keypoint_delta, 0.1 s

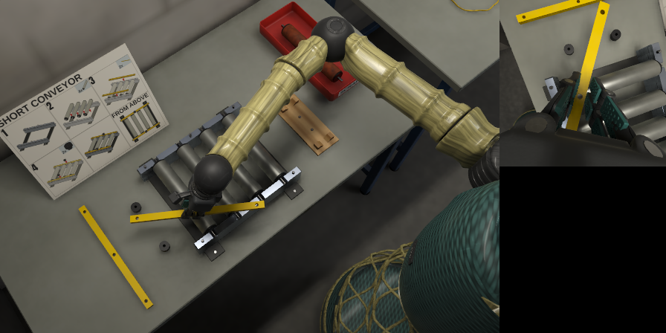R -163 1223 425, -32 95 -4, -7 2 100, 20. Base. Camera 1371, -1 91 41, 100 1 0

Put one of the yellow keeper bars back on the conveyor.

R551501519503499503498498463 B500500500
